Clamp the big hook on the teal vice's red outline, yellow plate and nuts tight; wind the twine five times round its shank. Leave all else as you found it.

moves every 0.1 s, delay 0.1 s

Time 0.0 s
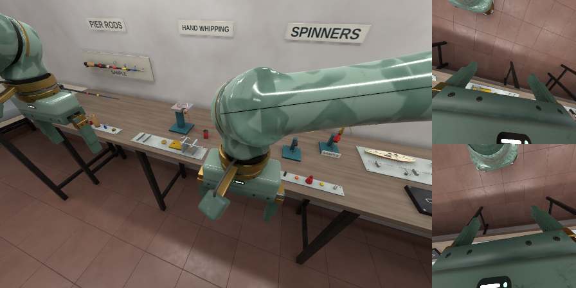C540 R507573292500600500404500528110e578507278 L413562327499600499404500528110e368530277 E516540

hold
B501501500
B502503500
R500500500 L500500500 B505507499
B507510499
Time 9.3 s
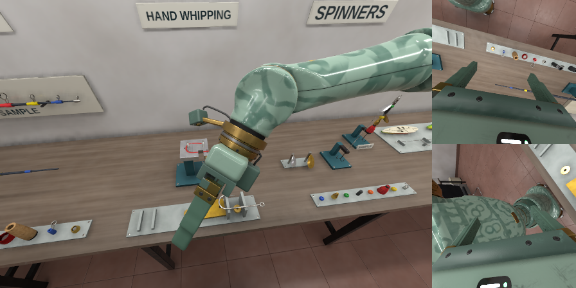C545 R492566277456576452521560577110e588514305 L381560286500600499401500487110e360529222 E492545

R537523527523482490500e507501497 Le500500500
R534519527521485490500e507502497 Le500499500
R531515526518487490500e506502497
R528512524516489491500e505502497
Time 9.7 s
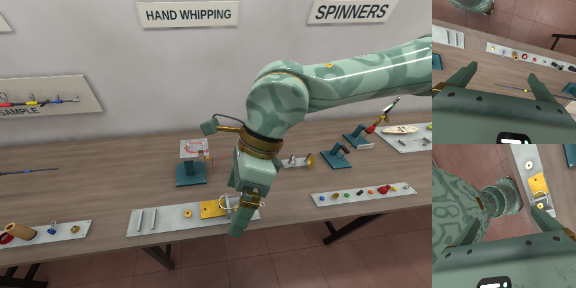C545 R507576288477593473504529596110e592515304 L381560286500600499401500487110e360529221 E492545

R524508522514491491500e505500497
R521505519512492492500e502500498
R517504516510494493500e503502499
R514503513508496494500e503501499
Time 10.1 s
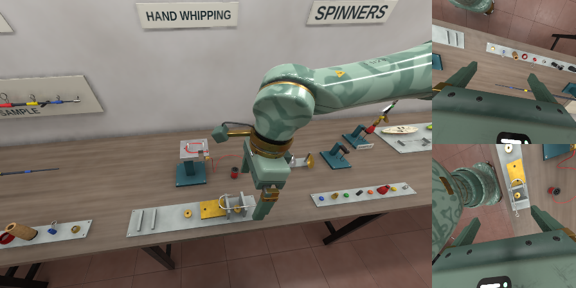C545 R518581298492599491492509599110e594516303 L381560286500600499401500487110e360529222 E492545

R511501510506497495500e503499499
R508500506504498497500e501500499
R504500503502499498500e502500500
hold
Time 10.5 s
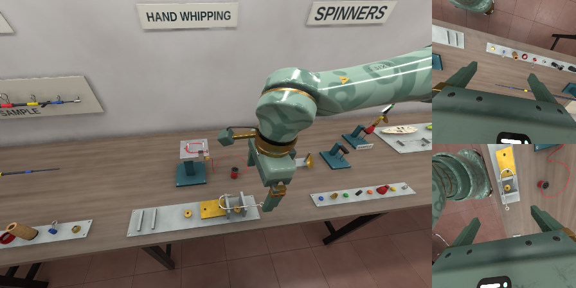C545 R523582303499600499487500599110e595517302 L381561286500600499401500487110e360529222 E492545

hold
hold
hold
hold
R501520500500499500460
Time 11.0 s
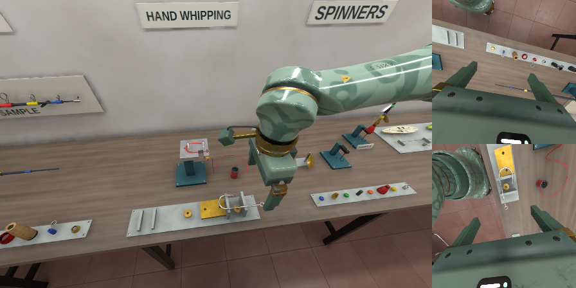C545 R523581303500600500487500599110e595516302 L381560286500600499401500487110e360529222 E492545

R501540499500499500460
R501544499500500500460
R500536499500500500460
R500525499500500500463
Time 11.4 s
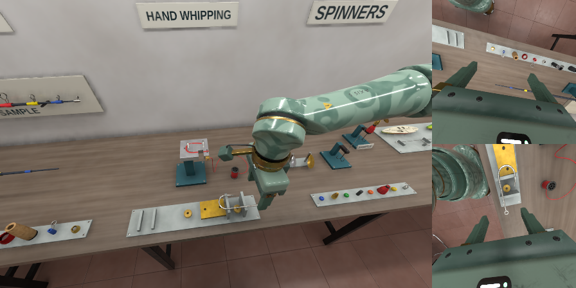C545 R523594303500600500486500599065e594523304 L381560286500600499401500487110e359529221 E492545

R500516499
R501508500
R501504500
hold
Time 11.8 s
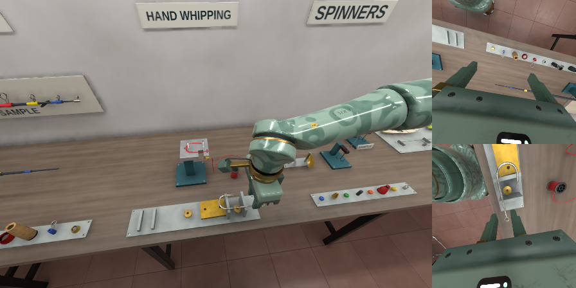C545 R523602303500600499486501599028e593528306 L381560286500600499401500487110e360529222 E492545

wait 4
R500499499
hold
hold
hold
R500512500500500500494
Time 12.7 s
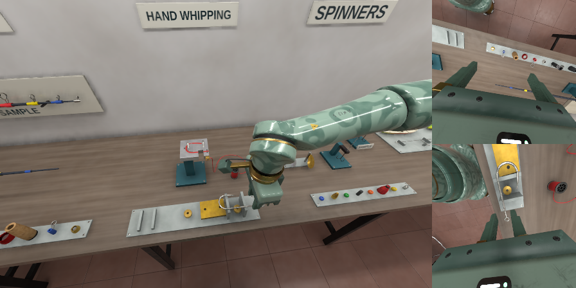C545 R523603303500600500487500599028e593528306 L381560286500600499401500487110e360529222 E492545

R500524500
R501524500500501500500
R501517500
R500511499
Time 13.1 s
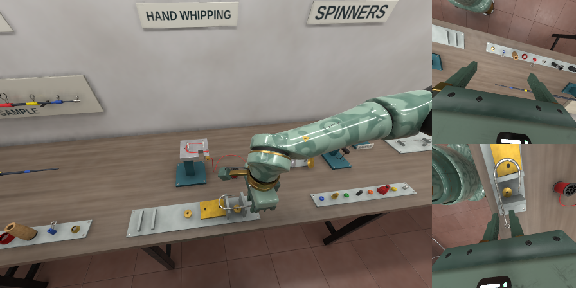C545 R524611303500600499487501599022e592532306 L381560286500600499401500487110e360529221 E492545

R500507499
R500505500
R500504500501500500478
hold
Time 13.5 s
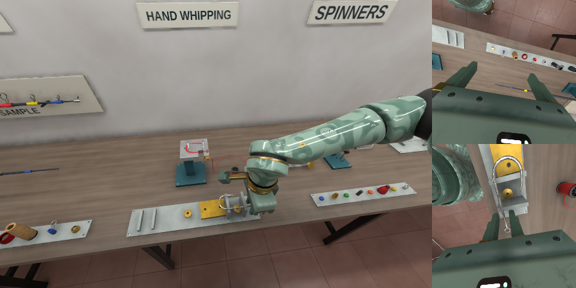C545 R523614303500600500487500599017e592535307 L381560286500600499401500487110e360529222 E492545

R501500499500500500500
hold
R500496500
R498474502
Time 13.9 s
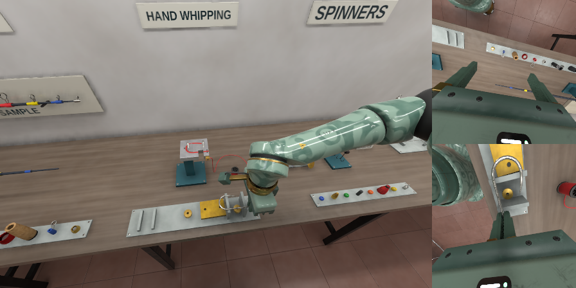C545 R524614303500600500487500599003e592535307 L381560286500600499401500487110e359529222 E492545

R496448505
R493436509
R488438514
R479452526
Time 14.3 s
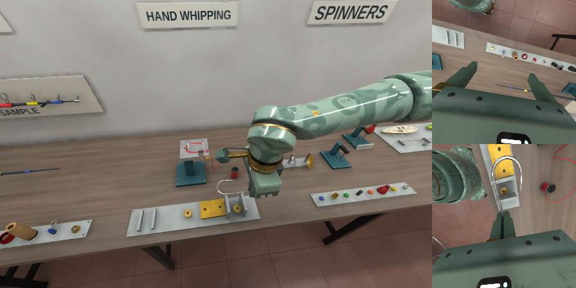C545 R521591307500600500487500599003e592521306 L381560286500600499401500487110e359529222 E492545

R470467538
R464484547
R461496550
R466504545501499501500
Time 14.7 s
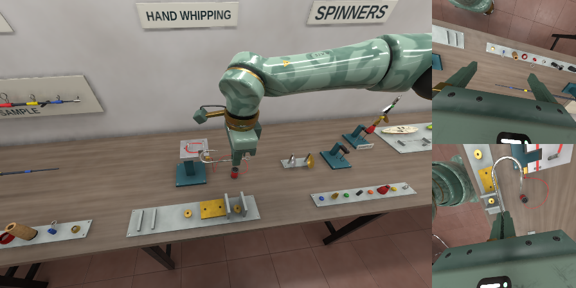C545 R509582322501600499487501599003e582517309 L381560286500600499401499487110e360529222 E492545

R472506537
R481505526
R488504516
R494502508
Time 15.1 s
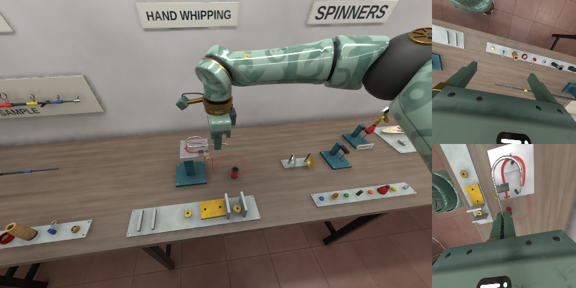C545 R498584336500600499486501599003e567519312 L381560286500600499401499487110e360529222 E492545

R497501504501500500500
hold
hold
hold
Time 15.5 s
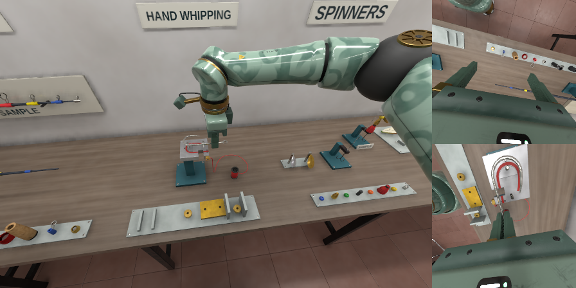C545 R497584338500600500486500599003e564519313 L381560286500600499401500487110e360529222 E492545

R501503502
R501506504500501500500
R500511503
R500514500
R500513499
